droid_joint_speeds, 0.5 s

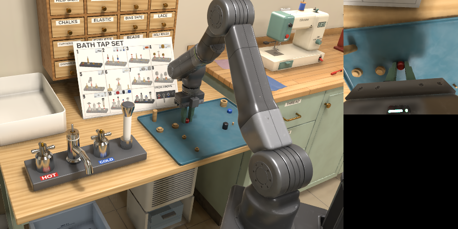R joints 45 52 77 0 51 -3, 408 -440 19, 0 0 -100, -66 -75 0, 21. Torso joints 426. Camera 158 769 760, 22 -83 -51, -95 -30 9

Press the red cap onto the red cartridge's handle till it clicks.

[-0.02, -0.24, -0.05, 0.00, 0.30, 0.02, 1.00, 0.000]
